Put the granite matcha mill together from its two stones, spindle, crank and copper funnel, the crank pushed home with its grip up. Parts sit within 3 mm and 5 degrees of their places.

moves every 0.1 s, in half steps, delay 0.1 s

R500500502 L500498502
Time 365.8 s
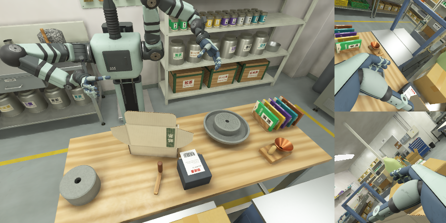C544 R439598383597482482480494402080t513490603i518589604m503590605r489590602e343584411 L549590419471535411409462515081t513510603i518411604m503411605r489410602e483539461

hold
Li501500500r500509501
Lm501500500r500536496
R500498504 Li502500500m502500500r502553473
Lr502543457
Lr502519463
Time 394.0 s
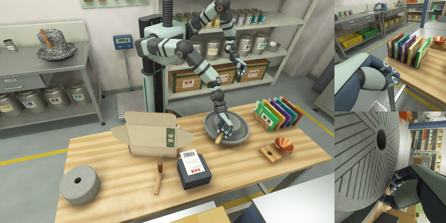C544 R573674384467581452582500443014t513525604i520552605m505552605r491534553e522591449 L622651492483571432403501525000t513463604i520456606m505458605r492465551e579558533

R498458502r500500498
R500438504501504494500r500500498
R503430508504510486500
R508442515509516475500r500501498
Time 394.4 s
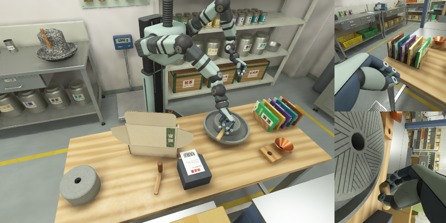C544 R573664384468583453581498442014t513525604i520552605m505552605r491534550e520585450 L622651492483571432403501525000t513463604i520456606m505458605r492465551e579558533

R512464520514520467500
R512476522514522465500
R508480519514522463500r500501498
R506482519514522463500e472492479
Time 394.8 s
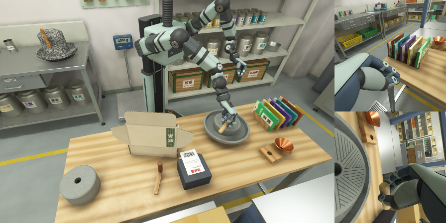C544 R576658388481591464571487431014t513525604i520552605m505552605r491535549e515578449 L622651492483571432403501525000t513463604i520456606m505458605r492465551e579558533

R504482517512522463500e472496479
R502484516512522463500
R500486516514522465500
R500486516514522465500
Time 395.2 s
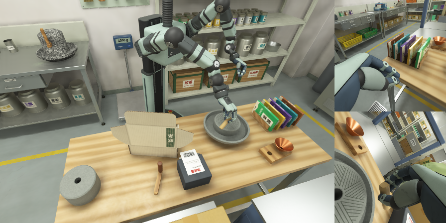C544 R578654392506597476551477417014t513525604i520552605m505552605r491535547e509575444 L622651492483571432403501525000t513463604i520456606m505458605r492465551e579558533

R500488516512522463500
R500488516512522463500
R500488516514522465500
R500490516514522465500
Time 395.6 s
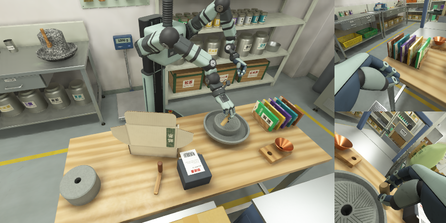C544 R580651396529594484529475408014t513525604i520552605m505552605r491535547e503574441 L622651492483571432403501525000t513463604i520456606m505458605r492465551e578558533

R500490516512522463500
R500490516512522463500
R500492516514522463500
R502492518514520465500
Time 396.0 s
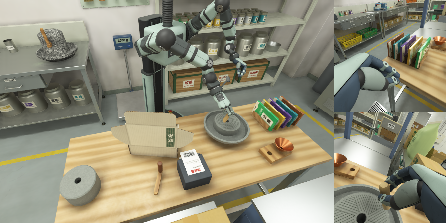C544 R581649399552585486506480402014t513525604i520552605m505552605r491535547e499575438 L622651492483571432403501525000t513463604i520456606m505458605r492465551e579558533

R502492520512520465500
R502494518512520467500
R502496516512520469500
R502500514509516473500
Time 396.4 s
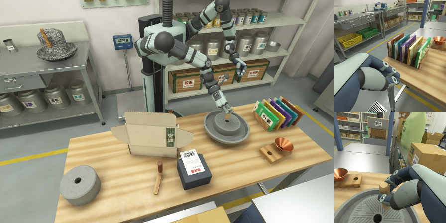C544 R582647403569570485487491401014t513525604i520552605m505552605r491535547e498578436 L622651492483571432403501525000t513463604i520456606m505458605r492465551e579558533

R502504514509514477500
R501510512506510483500t500514496r500501500
R501514508503506490500
R500510504503504494500
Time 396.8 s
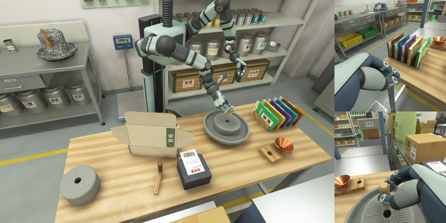C544 R583649405578560481477499403014t513525604i520552605m505552605r491536547e499581435 L622651492483572432403501525000t513463604i520456606m505458605r492465551e579558533

hold
hold
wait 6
R500504500498500502500
R500508502
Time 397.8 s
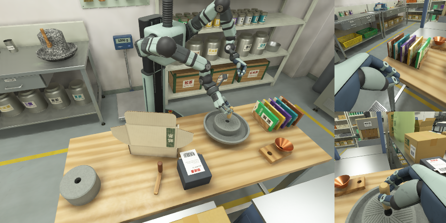C544 R583650405579559481476501403014t513525604i520552605m505552605r491536547e500582435 L622651492483571432403501525000t513463604i520456606m505458605r492465551e579558533

R500508502498500502500
R500506502498500502500
R498508502498500502500
R498508502
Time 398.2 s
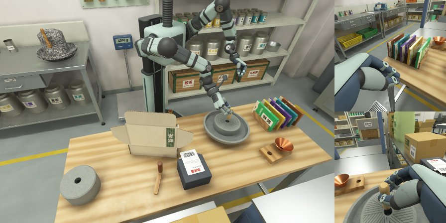C544 R584652405578560480476499403014t513525604i520552605m505552605r491536547e502583435 L622651492483572432403501525000t513463604i520456606m505458605r492465551e579558533

R500508502498500502500
R500508502
R498508502
R498506502
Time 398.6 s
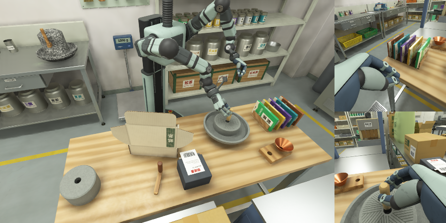C544 R584654405577560479476497403014t513525604i520552605m505552605r491536547e503585435 L622651492483571432403501525000t513463604i520456606m505458605r492465551e579558533

R498504502
R498504502
R498506502
R500506502
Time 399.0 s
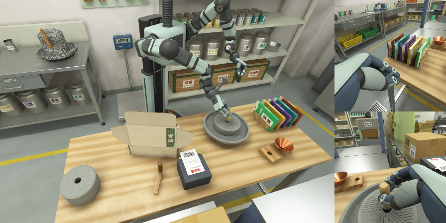C544 R584655405577560479476497403014t513525604i520552605m505552605r491536547e503585435 L622651492483571432403501525000t513463604i520456606m505458605r492465551e579558533

R500506502
R498508502
R498508502
R498508502
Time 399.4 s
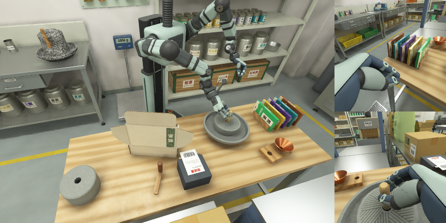C544 R584657405577560479476497403014t513525604i520552605m505552605r491536547e504587435 L622651492483571432403501525000t513463604i520456606m505458605r492465551e579558533

R498510502
R498510502
R498510502
R498510502
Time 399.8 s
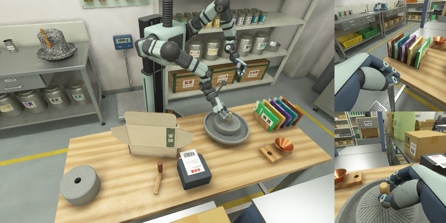C544 R584660405577560479476497403014t513525604i520552605m505552605r491536547e505588435 L622651492483571432403501525000t513463604i520456606m505458605r492465551e579558533

R498510502
R498508502
R498508502
R498508502
